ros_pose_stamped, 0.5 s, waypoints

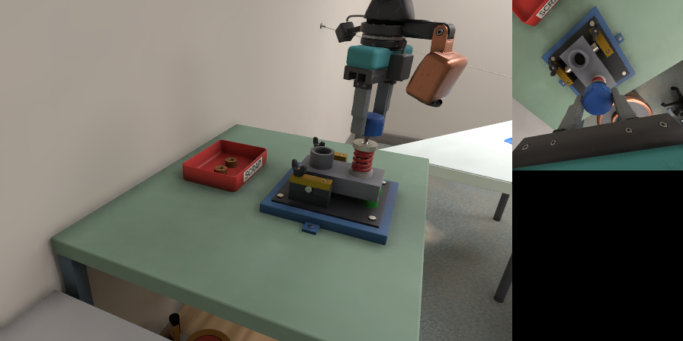R 689 42 1007, 0 0 -100, -14 -99 0, 49. Camera 467 611 1190, 56 -71 -43, -77 -63 4
pose: {position: {x: 0.6888, y: 0.0421, z: 1.0065}, orientation: {x: -0.998, y: 0.070, z: 0.000, w: 0.001}}
gripper: {position: 0.0489}

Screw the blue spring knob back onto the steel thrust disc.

pose: {position: {x: 0.6885, y: 0.0417, z: 0.9925}, orientation: {x: -0.998, y: 0.070, z: 0.000, w: 0.001}}
gripper: {position: 0.0363}
